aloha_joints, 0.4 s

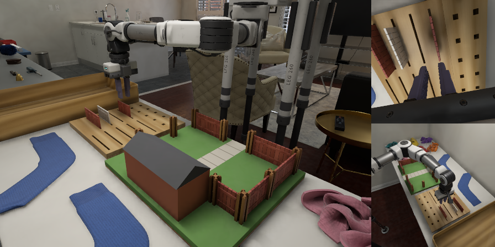R joints -20 93 90 104 87 89 11, 663 -262 117, 0 0 -100, -100 8 0, 20. Torso joints 603. Base. Camera 1141 483 406, -67 -60 -43, -67 74 0
[-0.353, 1.631, 1.575, 1.818, 1.516, 1.556, 0.191, 0.18, 0.603, 0.000, 0.000, 0.000]

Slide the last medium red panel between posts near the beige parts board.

[-0.259, 1.610, 1.605, 1.792, 1.541, 1.529, 0.124, 0.18, 0.603, 0.000, 0.000, 0.000]
